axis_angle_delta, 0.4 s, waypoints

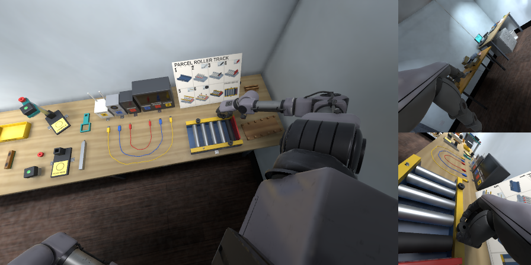R 282 -516 79, -1 0 -100, 96 29 -1, 22, tips 15 28 124, 22 64 125, 5 65 125, -11 40 59, -27 38 54. L 436 496 297, -26 37 -89, 11 -91 -41, 96, tips 15 12 123, 26 -105 124, 5 -106 125, -16 -106 122, -40 -102 103. Base. Head -60 68. Camera 188 -49 924, 19 -32 -93, -87 -50 0

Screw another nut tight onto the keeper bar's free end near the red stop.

right position: 0.2 0.0 0.0; rotation: -0.01 -0.01 -1.00 28.4; gripper: 0.7; thumb: 0.1 0.9 -0.2; index: 0.0 -0.3 -0.1; middle: 0.0 -0.5 -0.2; ring: 0.0 0.1 -0.2; little: 0.0 0.1 -0.2
left position: 0.0 -0.1 0.0; thumb: 0.0 0.0 0.0
base: 0.0 0.0 0.0
